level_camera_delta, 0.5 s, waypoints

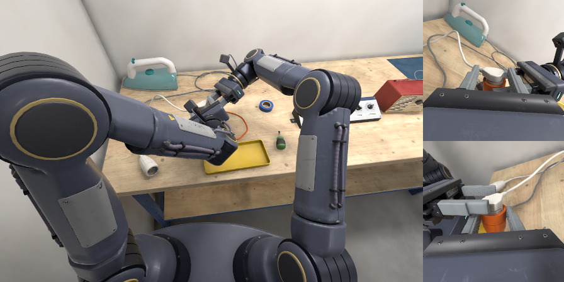R -13 465 458, -73 44 -52, -37 38 85, 49. L -33 438 450, -22 31 92, 84 -42 34, 56. Camera 629, 0 82 58, 100 0 0

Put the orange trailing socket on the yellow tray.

R508491490503502496490 L502470473496502496500
